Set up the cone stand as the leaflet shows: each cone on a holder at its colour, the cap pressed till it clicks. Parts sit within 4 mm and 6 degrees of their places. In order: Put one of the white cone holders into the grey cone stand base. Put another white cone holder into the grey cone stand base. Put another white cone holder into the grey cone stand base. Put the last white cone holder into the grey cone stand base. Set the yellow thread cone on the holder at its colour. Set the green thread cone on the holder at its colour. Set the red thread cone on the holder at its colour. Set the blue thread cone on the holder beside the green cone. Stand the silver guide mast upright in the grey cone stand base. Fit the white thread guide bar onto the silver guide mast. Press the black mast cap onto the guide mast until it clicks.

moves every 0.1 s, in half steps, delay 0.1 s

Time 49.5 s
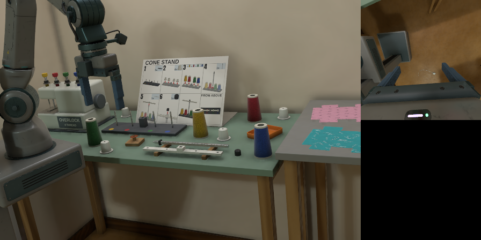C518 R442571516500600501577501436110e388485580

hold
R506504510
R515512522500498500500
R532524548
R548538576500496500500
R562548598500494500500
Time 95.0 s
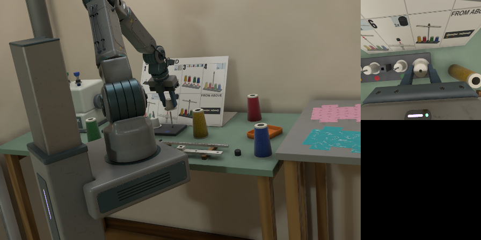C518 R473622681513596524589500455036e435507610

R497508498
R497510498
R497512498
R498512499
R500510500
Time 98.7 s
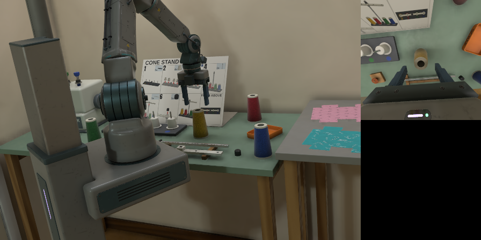C518 R500617654500600500589500455074e453502606

hold
hold
hold
R500518500
R500536500
R500554500
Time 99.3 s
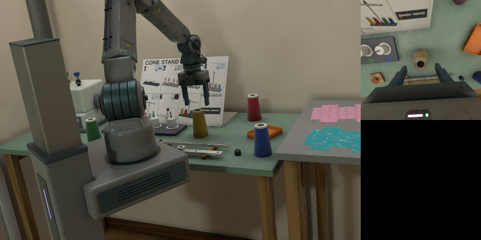C518 R500618654500600500589500455074e453502606

R500556500e507528532
R500544500
R500526500
R500512500
hold
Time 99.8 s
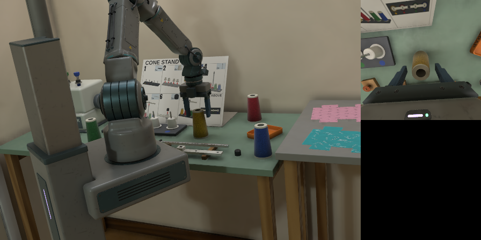C518 R500629654500600500589500454074e455508612

R500500500
R500498500500500500462
hold
hold
hold
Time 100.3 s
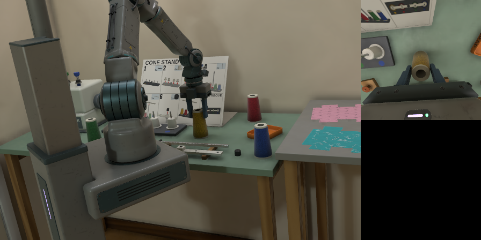C518 R500630654500600500589500455045e455508613

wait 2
R490488506
R476474514
R455450527
R439432539
R426418548
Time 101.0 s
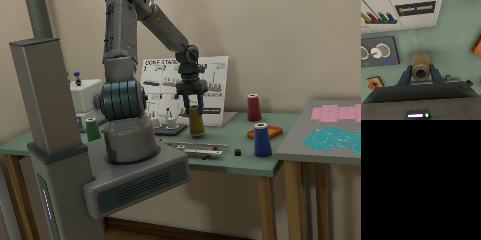C518 R496625657500600500589500455045e452506611

R420418551
R414424554
R409432558e451494485
R403444560e452504495
R400456562e454512504
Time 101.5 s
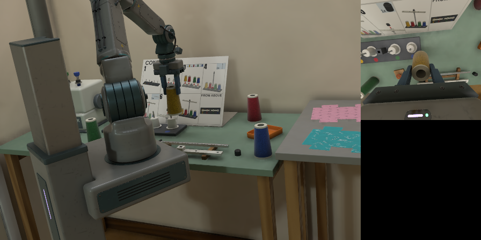C518 R475605670500600500589500454045e439501604

R396470565e458520513
R394480568e458528522
R392492567e458536529
R392498567e459542532
R392504567e459550534
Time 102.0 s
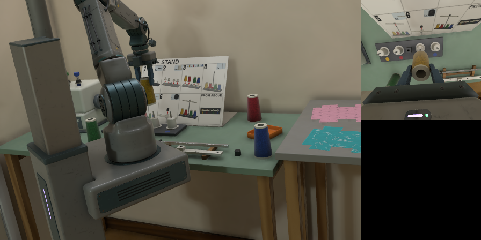C518 R449598686500600499589499454045e428507608

R394510568e461558540
R394518568
R398524566
R410526557
R425522547
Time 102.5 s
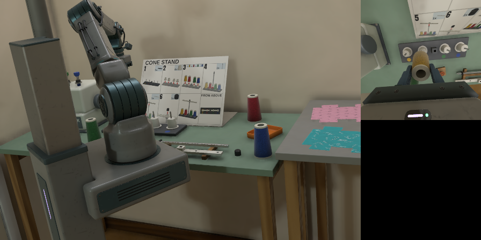C518 R422601704501600499589499454045e418523619

R446514534
R467508521
R485504510
hold
hold
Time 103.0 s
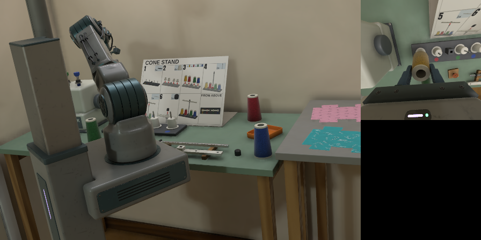C518 R410605712500600500589499454045e416534625

hold
hold
hold
R501518498
R503538499
R503558499
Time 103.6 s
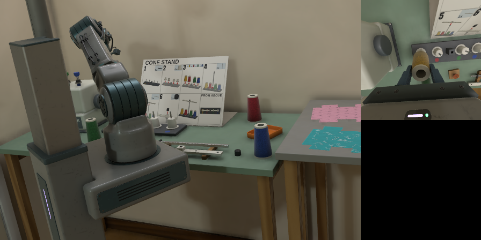C518 R410607712500600500589500454045e416534625

R502562501
R501560498
R501552498
R500538500e493518505
R501528498500500500525e492514502
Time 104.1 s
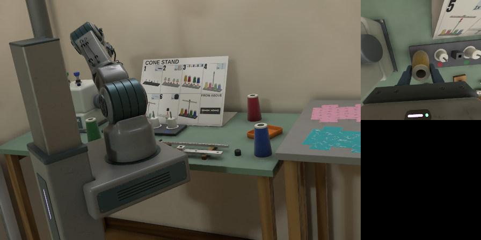C518 R410622712500600500589500454045e415539627

R500512500
hold
hold
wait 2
R500484500
R499466495500500500504
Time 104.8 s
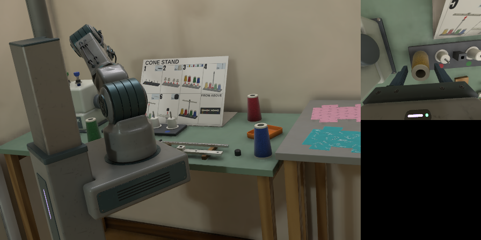C518 R410624712500600500589500454070e414541628

R490450473
R478448446
R462462414
R456480392
R451494380500500500500e459422412
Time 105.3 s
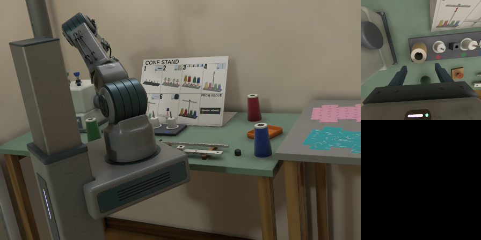C518 R406615702500600500589500454074e410528619

R452500383
R456508396
R465514416
R477514440
R485510462
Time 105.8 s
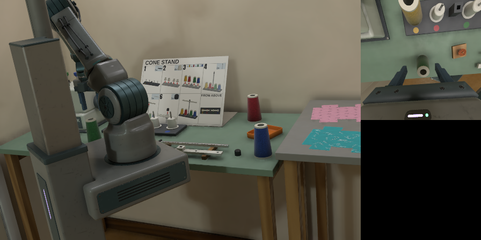C518 R395615675500600500589500454074e403513599

R492504482
hold
R500500500
hold
hold
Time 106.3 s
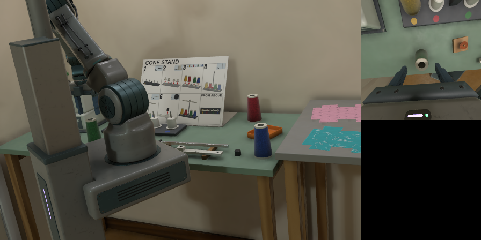C518 R393617670500600500589500454074e402511596

hold
R502518497
R501536494
R501554494
R502558497
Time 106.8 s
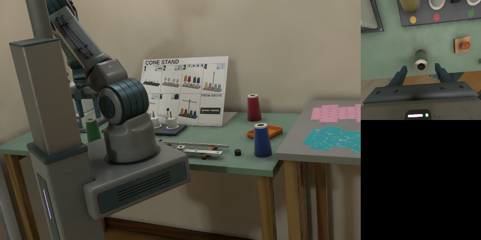C518 R393622669500600500589500454074e401512598

R504546498e488522514
R503528499
hold
hold
R500500500
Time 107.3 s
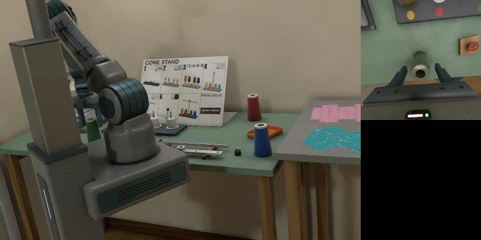C518 R393630669500600500589500454074e399516601

R500500500500500500460
hold
hold
hold
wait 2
R516492505
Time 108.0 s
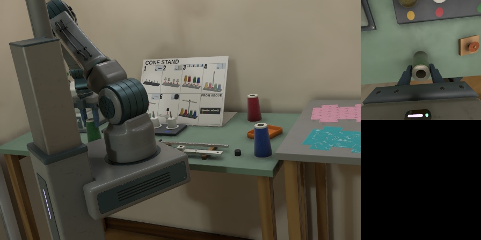C518 R393630669500600500589500454045e399516601

R535480511
R566462522
R589450530
R608442537
R613440537
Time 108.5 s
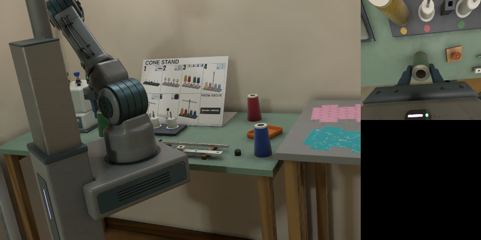C518 R408622674500600500589500454045e406513602

R614440538e552482514
R614440538e548488516
R616444539
R614448538
R605464535
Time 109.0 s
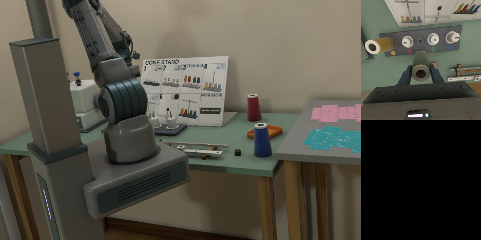C518 R437608683500600500589500454045e420508606

R591480529
R566496522
R541506512
R518506506
hold
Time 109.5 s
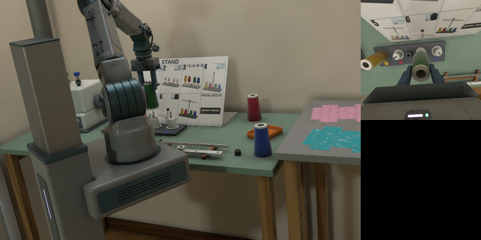C518 R454605689500600500589500454045e430510612

hold
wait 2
R500512500
R500528500
R498544499e491520516
R498552499
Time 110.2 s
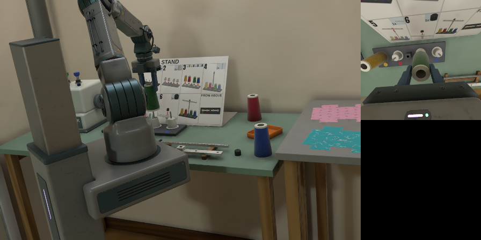C518 R454607689500600500589500454045e431512614

R498556499
R501554498
R500544500
R500534500
R500524500
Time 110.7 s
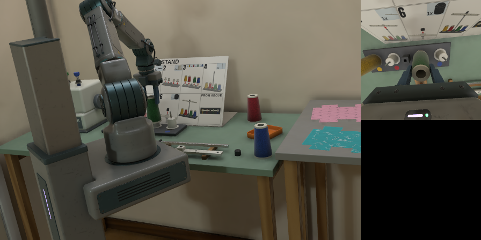C518 R454621689500600500589500455045e430517618

R501518498500500500525
R501510498
hold
R500500500
hold
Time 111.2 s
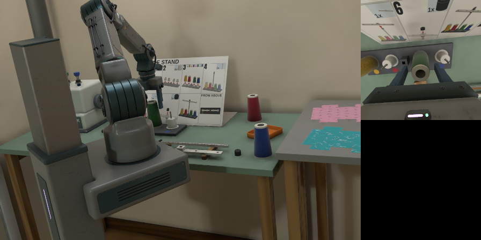C518 R454625689500600500589500454070e430519620

hold
R500484500
R503464499500500500504
R522440499
R547430495
R583440492e536476489
R609458491e548488500
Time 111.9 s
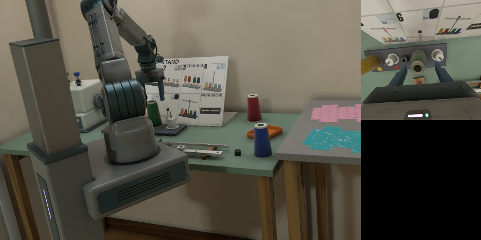C518 R458615689500600500589500455074e432514616

R623476490e558498508
R626482489e563502511
R624484488e563506511
R624486488e565512512
R626488489
